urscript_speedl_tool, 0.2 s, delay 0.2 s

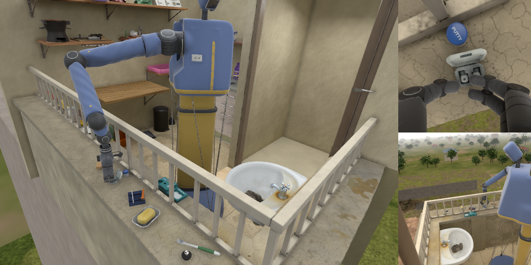R -471 854 1116, -1 100 -1, 35 0 -94, 16, tips 0 -20 159, 15 18 160, -15 18 160. Base. Camera 1693, 2 43 90, 100 -5 0

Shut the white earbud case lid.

speedl(in_tool([-0.002, 0.001, -0.065, 0.00, 0.00, 0.00]), a=5)
rq_move(229)
set_thumb([0.000, 0.000, 0.000])
set_index([0.000, 0.000, 0.000])
set_middle([0.000, 0.000, 0.000])
set_base([0.000, 0.000, 0.00])
